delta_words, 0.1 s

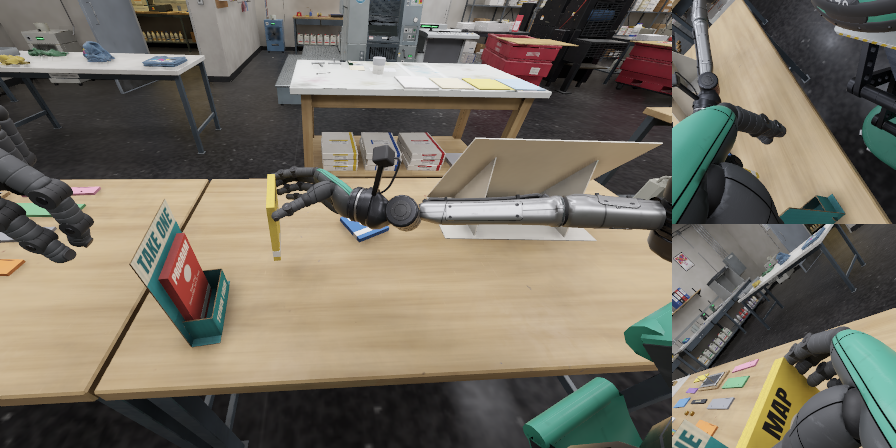R -95 275 393, -97 17 -18, -19 -4 98, 93, tips 15 -9 124, 20 99 125, 4 99 125, -13 93 122, -28 92 108. L -264 150 147, -5 100 2, -100 -5 -2, 96, tips 16 13 123, 23 -104 125, 6 -106 125, -10 -40 66, -22 -39 60. Base. Camera 492, 2 66 75, 100 -3 0

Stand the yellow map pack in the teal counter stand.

R left 35 down 2 near 44 tipnear 2 cw 1 tipleft 5 close 15t501534504i499481502m501488500r501499500l500500500 L right 0 close 1t500500500i500498499m500500500r500500500l500500500 B500500500
